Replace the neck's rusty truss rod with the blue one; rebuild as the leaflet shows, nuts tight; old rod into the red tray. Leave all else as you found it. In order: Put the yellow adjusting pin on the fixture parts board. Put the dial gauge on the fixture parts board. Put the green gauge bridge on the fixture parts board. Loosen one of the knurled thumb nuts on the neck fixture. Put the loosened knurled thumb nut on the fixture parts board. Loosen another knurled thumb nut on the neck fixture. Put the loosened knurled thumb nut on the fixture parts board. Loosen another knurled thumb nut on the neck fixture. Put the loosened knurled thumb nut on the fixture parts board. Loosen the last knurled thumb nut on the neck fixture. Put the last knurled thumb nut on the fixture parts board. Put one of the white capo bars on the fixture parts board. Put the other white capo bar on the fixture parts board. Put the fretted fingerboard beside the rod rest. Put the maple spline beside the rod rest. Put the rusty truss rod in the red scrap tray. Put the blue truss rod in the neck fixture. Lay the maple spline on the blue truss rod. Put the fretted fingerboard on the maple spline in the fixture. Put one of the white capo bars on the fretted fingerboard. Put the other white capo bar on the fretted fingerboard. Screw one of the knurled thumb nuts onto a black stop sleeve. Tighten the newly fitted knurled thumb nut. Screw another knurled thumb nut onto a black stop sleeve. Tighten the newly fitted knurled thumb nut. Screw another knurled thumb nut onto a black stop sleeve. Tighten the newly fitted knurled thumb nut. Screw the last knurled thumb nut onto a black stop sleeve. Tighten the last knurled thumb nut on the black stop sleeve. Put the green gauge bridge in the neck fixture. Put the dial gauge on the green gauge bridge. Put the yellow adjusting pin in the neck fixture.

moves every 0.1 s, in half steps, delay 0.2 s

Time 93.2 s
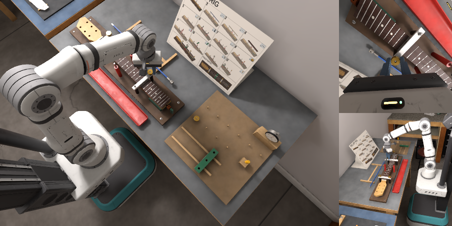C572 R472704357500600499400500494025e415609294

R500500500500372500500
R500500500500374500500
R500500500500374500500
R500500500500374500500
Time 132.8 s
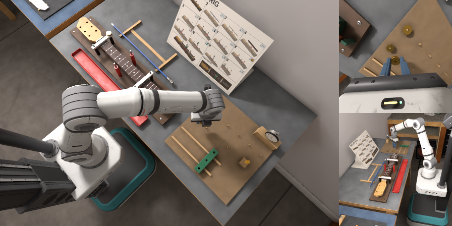C572 R530713301499600500600501500024e446618286

hold
hold
hold
R500502500
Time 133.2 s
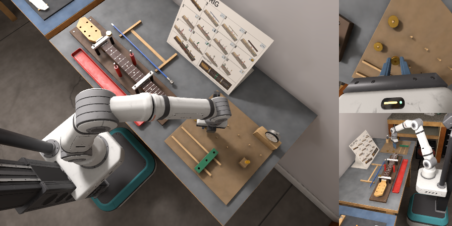C572 R534718298499600500600501490024e450620285

R500506500
R500508500
R500510500
R500510500
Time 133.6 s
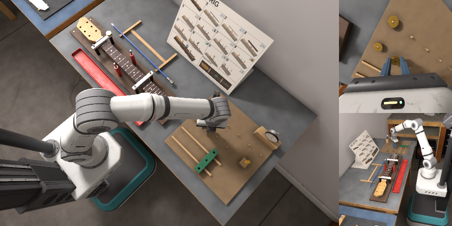C572 R534718298500600500600500490024e451620285

R500510500
R498510500
R498510500
R500510500
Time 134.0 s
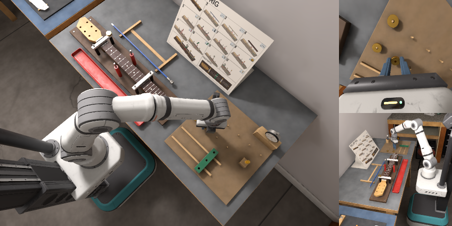C572 R534721298500600500600500490024e451621285

R500510500
R500508500
hold
hold
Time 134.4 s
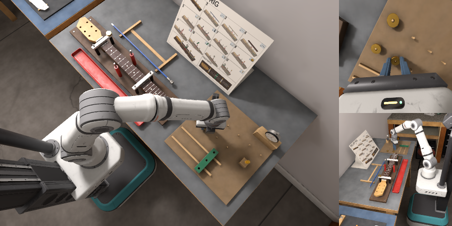C572 R534723298500600500600500490024e452621285

hold
R500500500500500500512
R500498498
hold
hold
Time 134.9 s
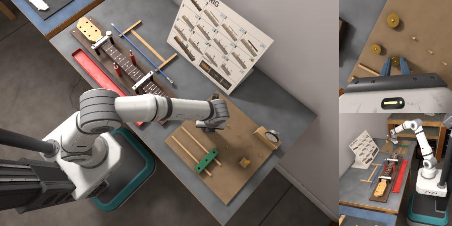C572 R534723298500600500600500490029e452621285

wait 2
R496484504500502500500
R489466511500508500500
R466450536500526500500
R438448561500546500504
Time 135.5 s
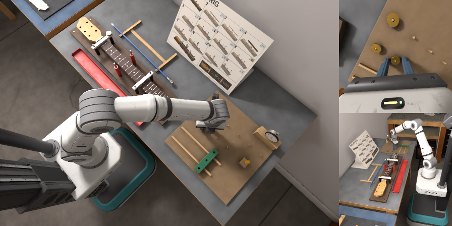C572 R534722298499600500599501490036e452621285

R416454583500562500500
R405464595500572500500
R402472599500576502500
R400472601502576502500
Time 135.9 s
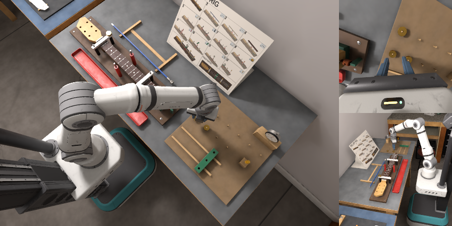C572 R523712309500600499593500462038e440615288

R400470599502576502500
R398470601500576502500
R398472601500576502500
R400472601502576500500
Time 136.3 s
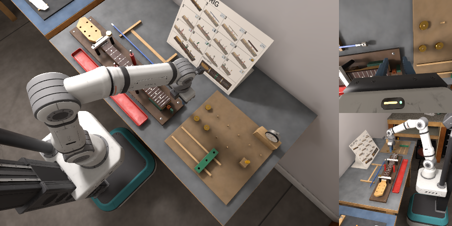C572 R503706329500600500560500420040e426611291

R400474601502576500500
R398478601502576502500
R400484603500578502500
R398488603500578502500
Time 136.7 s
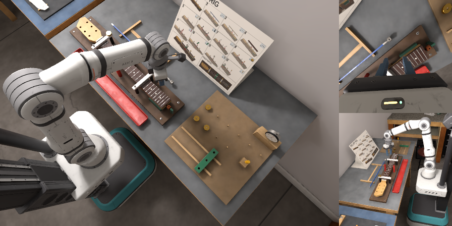C572 R482700350501600499510499401040e417609292

R398490603502578502500
R398492603502576502500
R398492603502576502500
R399492605502578502500
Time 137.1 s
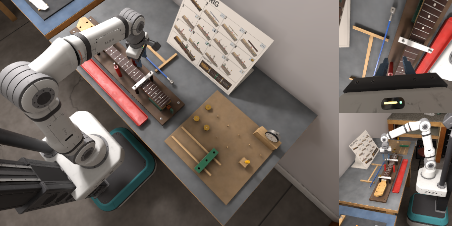C572 R461697371500600499457499410040e413609297

R398492603502578500500
R398492603500576500500
R402496599500574502500
R413504590502566502500
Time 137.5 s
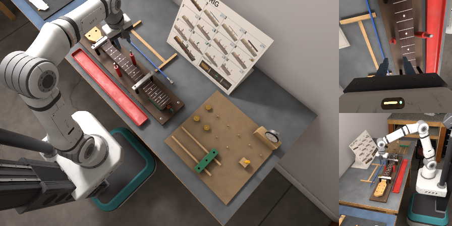C572 R441696391501600499416500446040e410611307

R440516563502546502500
R466524536502526500500
R487518513
hold
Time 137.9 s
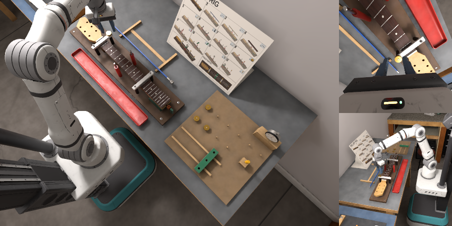C572 R423696408500600499401500487040e407616319

R500500500500500502500
hold
hold
R502510500
